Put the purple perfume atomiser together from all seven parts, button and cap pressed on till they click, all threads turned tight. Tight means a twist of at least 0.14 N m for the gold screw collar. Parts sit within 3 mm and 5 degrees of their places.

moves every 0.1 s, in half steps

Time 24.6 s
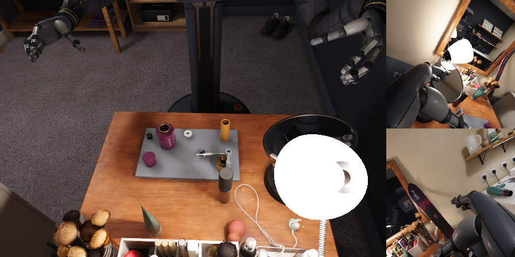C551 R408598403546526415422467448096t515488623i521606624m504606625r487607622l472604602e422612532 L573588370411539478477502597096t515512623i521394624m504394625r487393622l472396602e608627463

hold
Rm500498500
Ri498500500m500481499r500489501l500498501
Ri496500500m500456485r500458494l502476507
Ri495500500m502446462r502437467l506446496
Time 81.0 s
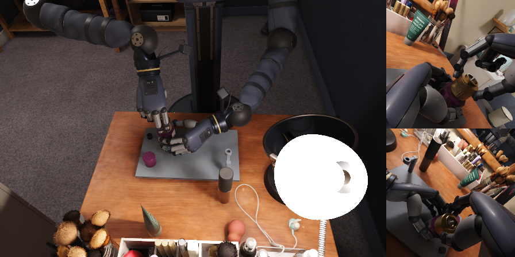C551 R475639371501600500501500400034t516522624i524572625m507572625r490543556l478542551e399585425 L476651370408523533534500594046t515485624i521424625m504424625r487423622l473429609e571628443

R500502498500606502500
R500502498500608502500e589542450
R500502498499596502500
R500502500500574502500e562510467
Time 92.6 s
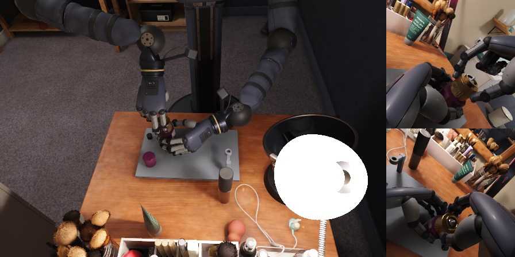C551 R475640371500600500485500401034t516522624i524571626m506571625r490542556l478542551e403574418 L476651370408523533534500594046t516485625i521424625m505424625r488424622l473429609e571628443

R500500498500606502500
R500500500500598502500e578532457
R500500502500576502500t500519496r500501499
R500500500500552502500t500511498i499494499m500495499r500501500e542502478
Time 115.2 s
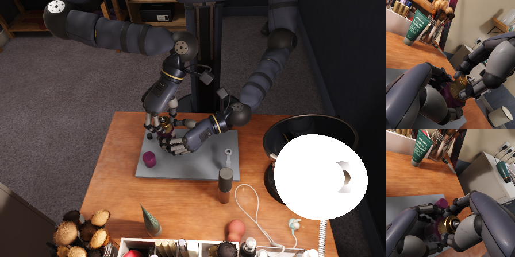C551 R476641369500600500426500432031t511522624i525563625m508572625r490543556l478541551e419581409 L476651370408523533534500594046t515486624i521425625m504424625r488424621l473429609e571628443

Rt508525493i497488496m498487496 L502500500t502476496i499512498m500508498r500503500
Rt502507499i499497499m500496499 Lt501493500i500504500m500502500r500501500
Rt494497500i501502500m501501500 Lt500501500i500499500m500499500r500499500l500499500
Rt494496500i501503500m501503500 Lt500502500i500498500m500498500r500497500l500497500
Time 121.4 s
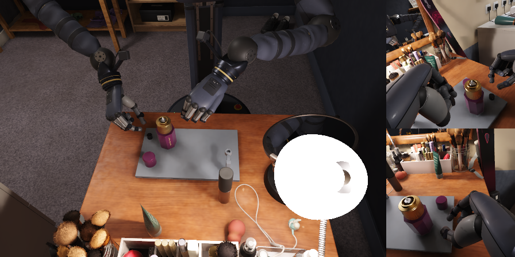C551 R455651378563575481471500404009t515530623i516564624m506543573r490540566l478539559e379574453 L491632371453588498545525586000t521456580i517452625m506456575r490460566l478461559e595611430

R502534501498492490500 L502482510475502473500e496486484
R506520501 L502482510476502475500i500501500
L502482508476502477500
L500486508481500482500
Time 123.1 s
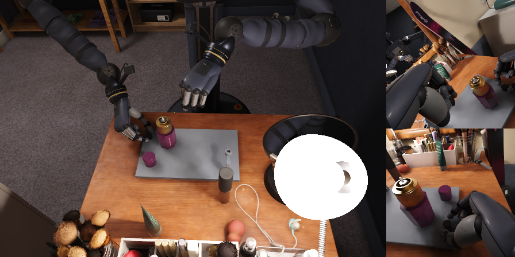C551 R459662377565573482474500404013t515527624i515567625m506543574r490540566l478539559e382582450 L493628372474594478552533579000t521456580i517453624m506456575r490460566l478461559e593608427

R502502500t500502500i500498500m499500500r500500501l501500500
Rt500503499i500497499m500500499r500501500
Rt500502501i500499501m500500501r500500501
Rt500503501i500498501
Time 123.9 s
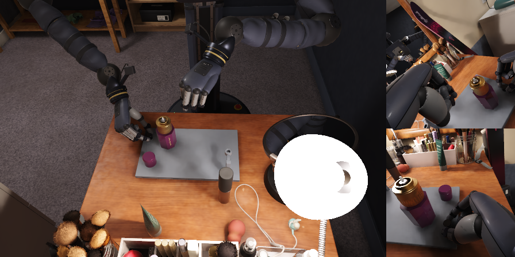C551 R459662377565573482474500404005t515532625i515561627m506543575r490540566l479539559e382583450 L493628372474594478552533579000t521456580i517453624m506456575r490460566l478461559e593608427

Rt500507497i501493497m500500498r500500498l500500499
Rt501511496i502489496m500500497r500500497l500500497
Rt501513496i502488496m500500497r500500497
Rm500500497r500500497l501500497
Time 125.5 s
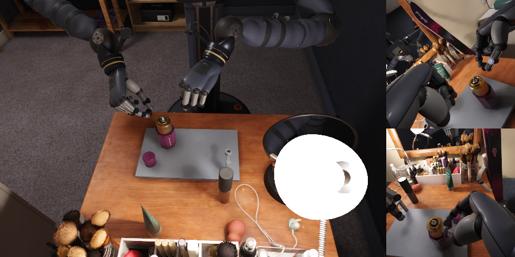C551 R467631374565574482473500404004t515533624i516560625m507545563r490542557l478541551e379569451 L493628372474594478552533579000t521456580i517453624m506456575r490460566l478461559e593608427

R557476479e523508449
R543496484e520512461
R522502491
hold
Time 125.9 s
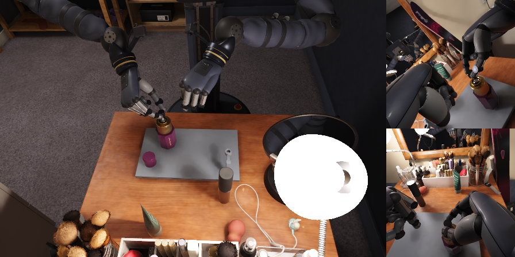C551 R474629371565574482473500404004t515533624i516560625m507545563r490543556l478542551e383571442 L493628372474594478552533579000t521456580i517453624m506456575r490460566l478461559e593608427

hold
hold
R500506500
R500514502
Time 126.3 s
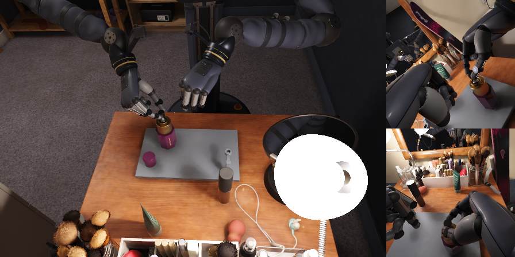C551 R474630371565574482473500404004t515533624i516560625m507545563r490543556l478542551e383571442 L493628372474594478552533579000t521456580i517453624m506456575r490460566l478461559e593608427

R500514502500500502500
R500512500
R500512500
R500510500
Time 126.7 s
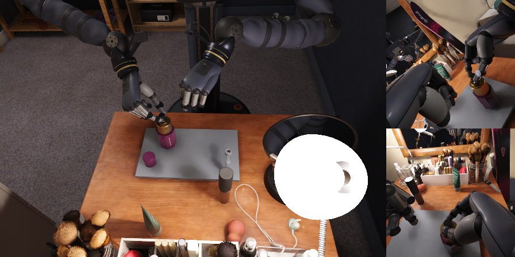C551 R474633371565574482473500404004t515533624i516560625m507545563r490543556l478542551e383573442 L493628372474594478552533579000t521456580i517453624m506456575r490460566l478461559e593608427

hold
hold
Rt501509498i501491498
Rt500503499i500497499
Rt500499500i500501500
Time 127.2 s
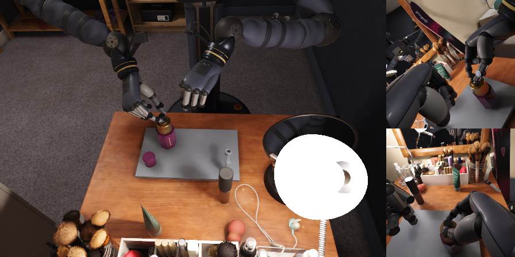C551 R474633371565574482473500404005t516533624i515561626m507545563r490543556l478542551e383573442 L493628372474594478552533579000t521456580i517453624m506456575r490460566l478461559e593608427

Rt500498500i500502500
Rt500497500i500503500
Rt500496500i500504500
Rt500497500m500500501r500499501l500500501
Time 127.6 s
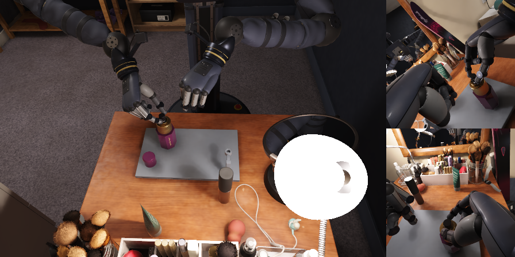C551 R474634371565574482473500404011t515528624i515565626m507545563r490543556l478542551e383573442 L493628372474594478552533579000t521456580i517453624m506456575r490460566l478461559e593608427

Rm500499505r500498503l501498503
R499496502t500497500i500503500m500498507r500499503l500499503
R486484503m500499508r500499506l501498505
R471476499t500497500i500503500r500500504l500500503 L496500501
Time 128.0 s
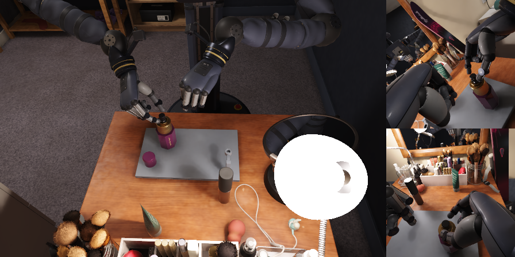C551 R472631372565574482473500404015t515526624i516568626m507543571r490541562l478540556e383572443 L493628372474594478552533579000t521456580i517453624m506456575r490460566l478461559e593608427

R458488477500500498500t500490500i500510500m500501504r500500504l500500503 L480498501
R450512454499500496500t500489500i500511500r500500502l500500502 L461498501
R452540445499500494500r500500502 L445496501
R461560447499500494500m500500501 L438498500
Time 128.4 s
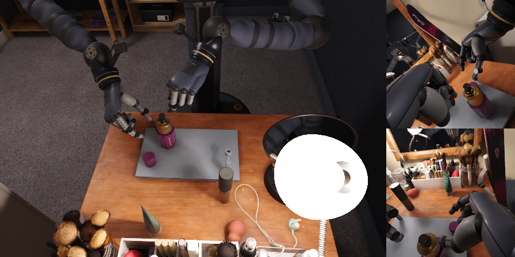C551 R462636362567572482473500404031t515515624i516579626m507544573r490541564l478540558e381571445 L483627372474594478552533579000t521456580i517453624m506456575r490460566l478461559e586609425

R469570456499500494500r500499501l501500501 L447498502
R475570465r500499501 L464496502
R491556478498502499500e515536486 L484496502
R506540488 Le499496494
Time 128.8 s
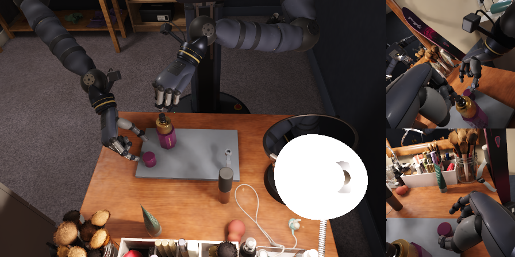C551 R458650355569570481473500404032t515514624i516580626m507544574r490540566l479540559e385579442 L476627373474594478552533579000t521456580i517453624m506456575r490460566l478461559e578609423

R507522496 L502500500
R502506500500500500500
hold
R500498502
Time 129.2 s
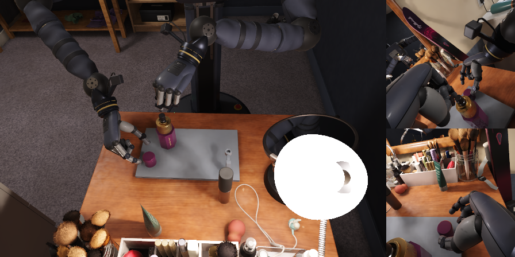C551 R459652355569570481473500404032t515514624i516580626m507544574r490540566l479540559e386581441 L476627373474594478552533579000t521456580i517453624m506456575r490460566l478461559e578609423

R502500501
R506512499 L500508500
R510522498 L500516500
R510526500 L498518500
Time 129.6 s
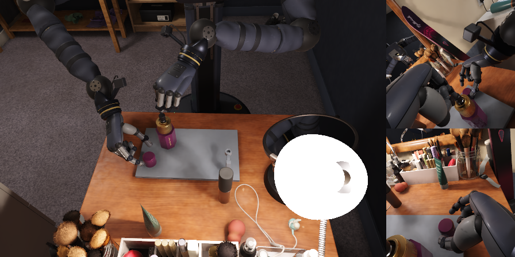C551 R460655355569570481473500404032t515514624i516580626m507544574r490540566l479540559e387583440 L476629372474594478552533579000t521456580i517453624m506456575r490460566l478461559e578610423

R508522498t500504500i500496500 L500516502
R508518498 L500514502
R506514499t500509499i500492499m500500498r500500498l500500499 L502514501
R504508499t500504500m499500500r500500501l500499501 L502518501
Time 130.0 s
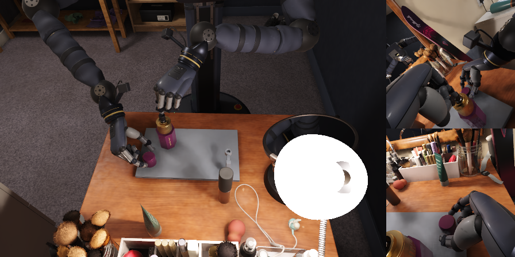C551 R462658355569570481473500404023t515521624i516573625m507544573r490540565l479540559e389587440 L476630373473594477552534578000t521456580i517452625m506456575r490460566l478461559e578611424

Rt500503500i500495500r500500501 L502524501
Rt500503500i500497500m500500501 L504528501i500501500
Ri500496500 L504530501
hold
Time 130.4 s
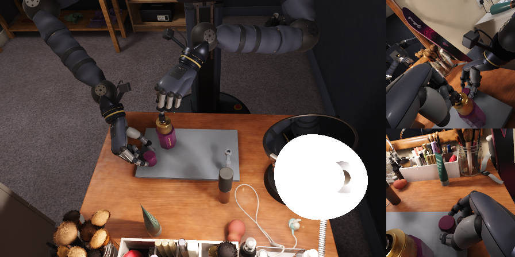C551 R462658355569570481473500404020t515522624i515571625m506543574r490540566l479539560e389588440 L476631373472593476552535578000t521456580i517450625m506456575r490460566l478461559e579612425

Rt501509498i501491498m500500498r500500498l500501498
Rt501515497i502485496m500500497r500500497l501500497
Rt501516496i502484495m500500497r500500497l501500497
Rt501517496i502483496m500500497r500500497l501501497 Li501503499
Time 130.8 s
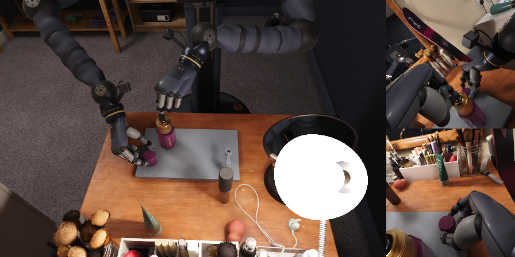C551 R462658355569570481473500404018t515523624i516569625m506544571r490540563l479539557e389588440 L476631373472593476552535578000t521456580i517450625m506456575r490460566l478461559e579612425

Ri501484496m500500497r500500497l501500497
R499502494m500500497r500500497l500500498 Li501504499
R499504494m500500497r500500497l500500498
Li500503499
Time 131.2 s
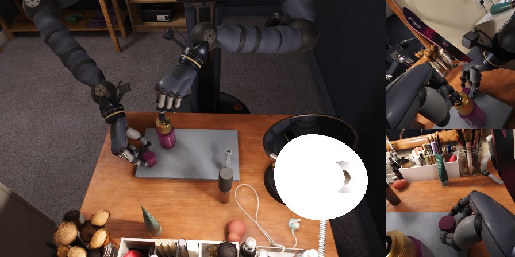C551 R462658354569570481473500404018t515523624i515569625m506544567r490540559l479540554e389588440 L476631373472593476552535578000t521456580i517450625m506456575r490460566l478461559e579612425

Rm500500497r500501497l500501498
Li500505498
Li501506498
Rm500501498r499501499l500501499
L503534497
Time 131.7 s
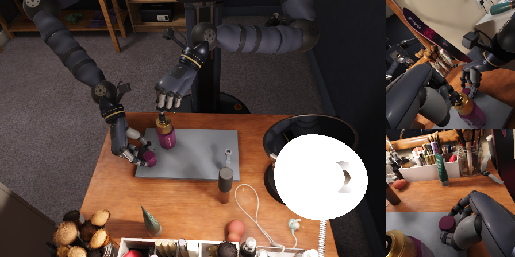C551 R462658354569570481473499404018t515523624i515569625m507544564r490541557l478541552e389588440 L476630373472593476552536578000t521456580i517450625m506456575r490460566l478461559e579612425

L504538499i501507497
Rr500502499l500501499 L504544499i501507497
L504546499i501508497
L504548499i501505498
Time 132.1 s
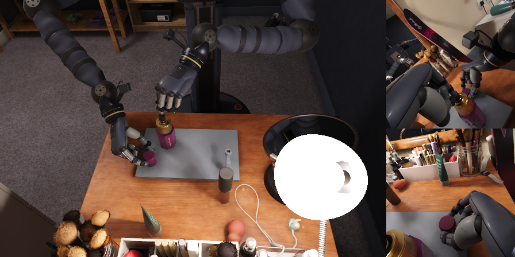C551 R462658355569570480473499404019t515523624i515569625m506545563r490543556l478542551e389588440 L476631373472593475552537577000t521456580i517449625m506456575r490460566l478461559e579612426

L504550499
R499504494 Li501507498
Li501509497
L503548497i502510497
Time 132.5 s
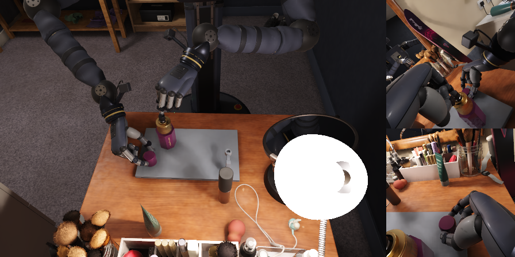C551 R462658355569570480473499404019t515523624i515569625m506545563r490543556l478542551e389588440 L477631374471592475552537577000t521456580i516448626m506456575r490460566l478461559e579613426

R495494495 L503536495i502512496
R487476499 L501518496i502513495
R484456504 L505494495e501482487
R488440509 L518468496i502511496
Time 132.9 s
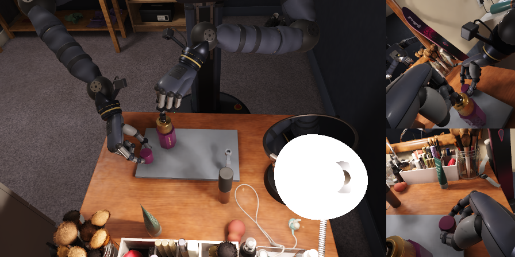C551 R460653355569570481473500404019t515523624i514569625m507545563r490543556l478542551e386583441 L477630373473594477552534578000t521456580i518456623m506456575r490460566l478461559e579611425

R502426516 L538452497
R518418523 L561452498i499496502
R524414525 L566464499t500499500i499494502
R527416527e486454511 L553476500i499494502
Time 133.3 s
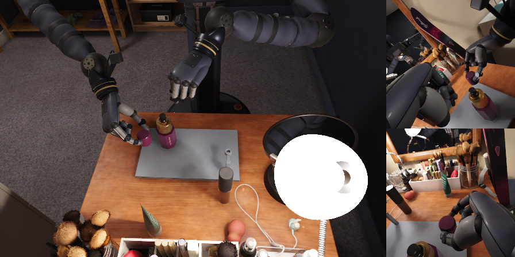C551 R461638359569570480473500404019t515523624i514569625m507545563r490543556l478542551e382572444 L487621372474594478552533579000t521457580i518457623m506456575r490460566l478461559e588606424

R532428533e490468511 L531486499
R543448545e496488507 L512496499i500499501
R546470547e500498500
R538490538e505506495 L500500500i499500500
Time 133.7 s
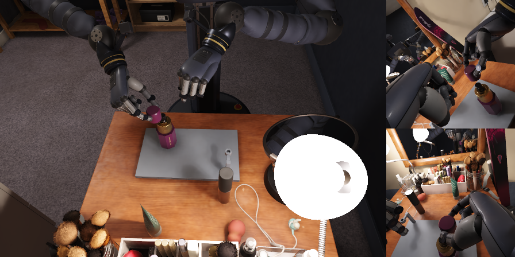C551 R471623368569570480473500404019t515523624i514569625m506545563r490543556l478542551e381568445 L492619373474594478552533579000t521456580i518453624m506456575r490460566l478461559e592605424

R524500525e505506495 Li500499500
R511502510t500517496i503484496
hold
hold
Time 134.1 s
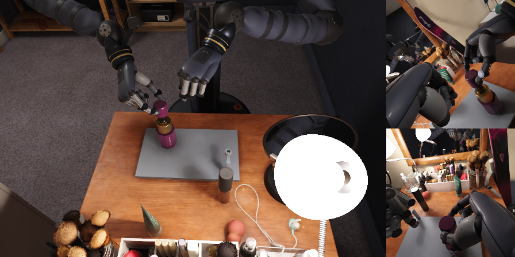C551 R474623372569570481473500404019t514523624i515569625m506545563r490543556l478542551e381569445 L492619372474594478552533579000t521456580i518454624m506456575r490460566l478461559e592605424

Li499498501
hold
hold
R500500502
